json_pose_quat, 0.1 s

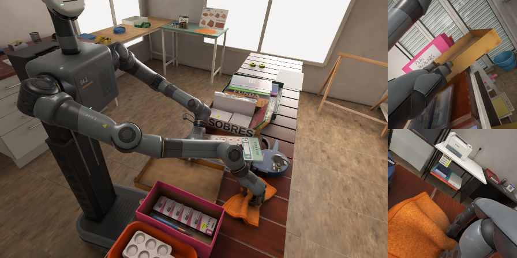R 804 -126 962, 5 0 -100, 95 -30 5, 15, tips 16 24 124, 24 55 125, 6 57 125, -13 54 121. L 511 65 920, 3 -33 -94, -5 94 -33, 30, tips 58 -103 74, 34 -144 93, 6 -155 99, -22 -146 92. Base. Camera 685 -645 1662, -18 76 -63, 96 27 4
{"right": {"position": [0.804, -0.126, 0.962], "rotation": [0.013, 0.806, 0.592, 0.020], "gripper": 0.015, "thumb": [0.016, 0.024, 0.124], "index": [0.024, 0.055, 0.125], "middle": [0.006, 0.057, 0.125], "ring": [-0.013, 0.054, 0.121]}, "left": {"position": [0.511, 0.065, 0.920], "rotation": [0.011, -0.026, 0.986, -0.166], "gripper": 0.030, "thumb": [0.058, -0.103, 0.074], "index": [0.034, -0.144, 0.093], "middle": [0.006, -0.155, 0.099], "ring": [-0.022, -0.146, 0.092]}, "base": [0.000, 0.000, 0.000]}

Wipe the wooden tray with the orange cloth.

{"right": {"position": [0.804, -0.126, 0.973], "rotation": [0.013, 0.806, 0.591, 0.019], "gripper": 0.000, "thumb": [0.017, 0.027, 0.124], "index": [0.023, 0.048, 0.125], "middle": [0.006, 0.051, 0.124], "ring": [-0.012, 0.048, 0.120]}, "left": {"position": [0.511, 0.067, 0.916], "rotation": [0.008, -0.027, 0.987, -0.159], "gripper": 0.028, "thumb": [0.059, -0.103, 0.074], "index": [0.034, -0.142, 0.097], "middle": [0.006, -0.152, 0.103], "ring": [-0.022, -0.143, 0.097]}}
